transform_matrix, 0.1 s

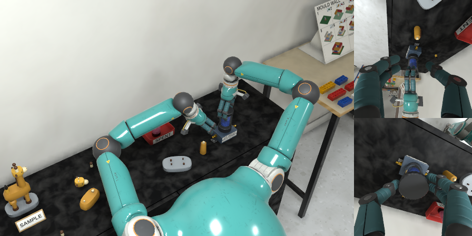R 458 -411 138, 1 -1 -100, -43 90 -1, 55, tips 0 -36 145, 12 36 146, -12 36 147. L 408 -241 190, 15 -54 -83, 96 27 0, 54, tips 0 36 146, 12 -35 147, -12 -35 147. Base. Camera -506 548 1299, 60 -44 -67, -58 -82 1
right matrix: -0.903 -0.429 0.007 0.458 -0.429 0.903 -0.006 -0.411 -0.004 -0.008 -1.000 0.138; gripper: 0.055; thumb: 0.000 -0.036 0.145; index: 0.012 0.036 0.146; middle: -0.012 0.036 0.147
left matrix: -0.224 0.963 0.148 0.408 0.800 0.269 -0.536 -0.241 -0.556 -0.002 -0.831 0.190; gripper: 0.054; thumb: 0.000 0.036 0.146; index: 0.012 -0.035 0.147; middle: -0.012 -0.035 0.147
base: 0.000 0.000 0.000

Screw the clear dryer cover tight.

right matrix: -0.627 -0.779 0.008 0.459 -0.779 0.627 0.000 -0.410 -0.005 -0.007 -1.000 0.138; gripper: 0.056; thumb: 0.000 -0.037 0.145
left matrix: -0.224 0.963 0.148 0.408 0.800 0.269 -0.536 -0.242 -0.556 -0.002 -0.831 0.190; index: 0.012 -0.036 0.147
